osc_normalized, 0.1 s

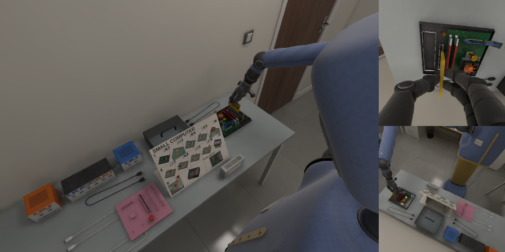R 744 -703 149, 30 3 -95, 5 100 5, 1, tips 0 -13 176, 15 11 178, -15 11 177. Base. Camera 135 196 1065, 52 -42 -74, -65 -76 -3

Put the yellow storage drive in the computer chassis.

[0.001, -0.004, -0.070, 0.000, 0.000, 0.000, 1.00, 0.000, 0.000, 0.000, 0.000, 0.000, 0.000, 0.000, 0.000, 0.000, 0.000, 0.000, 0.000]
